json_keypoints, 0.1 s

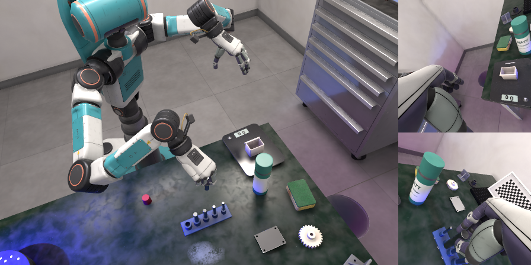R 580 -337 924, -1 0 -100, 97 -24 0, 7, tips 15 37 121, 24 61 122, 6 58 122, -8 28 65, -17 31 57. L 516 63 1030, 0 0 -100, -100 0 0, 93, tips 15 10 122, 21 -103 119, 4 -105 123, -13 -106 119, -28 -102 98. Camera 804 -720 1660, -33 56 -76, 91 41 -9
{"right": {"points": [580.5, -336.8, 1044.0, 566.6, -333.8, 924.1, 593.0, -340.3, 924.0], "thumb": [15.1, 37.3, 120.9], "index": [23.8, 60.7, 122.3], "middle": [5.9, 58.3, 122.4], "ring": [-7.8, 28.4, 64.5], "little": [-17.0, 31.3, 56.5]}, "left": {"points": [516.5, 63.0, 1150.0, 459.8, 63.0, 1030.0, 572.9, 63.2, 1029.9], "thumb": [15.0, 9.7, 122.0], "index": [21.2, -103.4, 119.0], "middle": [4.0, -105.0, 122.9], "ring": [-12.5, -105.6, 119.4], "little": [-28.4, -101.5, 98.4]}}

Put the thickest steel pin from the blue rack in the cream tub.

{"right": {"points": [594.7, -288.5, 1044.4, 585.1, -286.9, 924.4, 604.8, -289.8, 924.4], "thumb": [16.0, 50.9, 115.1], "index": [22.3, 54.2, 120.4], "middle": [5.7, 50.4, 118.7], "ring": [-8.0, 28.4, 63.3], "little": [-16.6, 31.4, 57.2]}, "left": {"points": [517.2, 62.9, 1150.3, 460.4, 62.9, 1030.4, 573.5, 63.1, 1030.2]}}
